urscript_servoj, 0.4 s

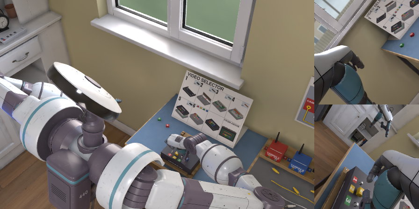R joints 71 50 -89 116 62 -32 -23, 538 -28 90, 27 11 -96, 5 99 12, 10, tips 24 37 133, 26 80 136, 9 54 93. L joints 29 87 -58 125 -23 -39 87, 533 432 128, 43 18 -88, -89 27 -37, 81, tips 21 11 153, 21 -127 153, 9 -54 93. Torso joints 534. Base. Camera -398 -633 1549, 56 43 -71, 60 -80 -1
servoj([1.2435, 0.8748, -1.5535, 2.0258, 1.0748, -0.5518, -0.4098]) # right
rq_move(233) # right
set_thumb([0.024, 0.037, 0.133]) # right
set_index([0.026, 0.080, 0.136]) # right
set_middle([0.009, 0.054, 0.093]) # right
servoj([0.5137, 1.5117, -1.0164, 2.1857, -0.4099, -0.6790, 1.5250]) # left
rq_move(81) # left
set_thumb([0.021, 0.011, 0.153]) # left
set_index([0.021, -0.127, 0.153]) # left
set_middle([0.009, -0.054, 0.093]) # left
set_torso([0.534])
set_base([0.000, 0.000, 0.0000])

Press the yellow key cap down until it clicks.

servoj([1.2810, 0.8334, -1.5976, 1.9719, 1.2383, -0.5173, -0.5946]) # right
set_thumb([0.024, 0.036, 0.134]) # right
set_index([0.026, 0.080, 0.135]) # right
servoj([0.5134, 1.5122, -1.0167, 2.1872, -0.4102, -0.6803, 1.5251]) # left
set_index([0.021, -0.128, 0.153]) # left
set_base([0.000, 0.000, 0.0001])
